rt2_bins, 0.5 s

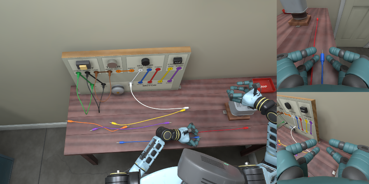R 471 -293 1139, 79 45 -42, 50 -87 0, 25, tips 19 -21 109, 19 21 110, -19 17 131, -19 -17 131. L 330 -183 834, 0 -91 -42, -100 0 0, 25, tips 19 20 109, 19 -21 109, -19 -17 131, -19 16 131. Base. Camera 29 167 1996, 46 -3 -89, -6 -100 0

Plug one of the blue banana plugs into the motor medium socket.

0 128 128 128 128 128 128 198 128 128 128 128 128 128 128 128 128 128 128 128 128 128 126 128 128 128 197 128 128 128 128 128 128 128 134 129 128 122 128 128 128 128
